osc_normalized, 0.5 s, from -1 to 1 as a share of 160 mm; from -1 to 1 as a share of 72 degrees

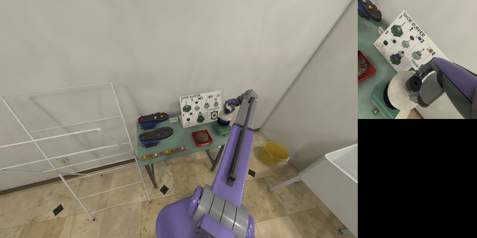R 609 -478 242, -1 1 -100, 98 20 0, 33, tips 14 21 121, 24 70 123, 6 69 122, -8 30 74, -17 31 65. Base. Camera 33 142 881, 67 -23 -70, -33 -95 0

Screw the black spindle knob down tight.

[-0.007, -0.005, -0.004, 0.001, 0.007, -0.834, 0.59, -0.017, -0.132, 0.076, 0.006, 0.065, 0.028, 0.002, 0.070, 0.033, 0.002, -0.009, -0.031, 0.002, -0.004, -0.032, 0.000, 0.000, 0.000]
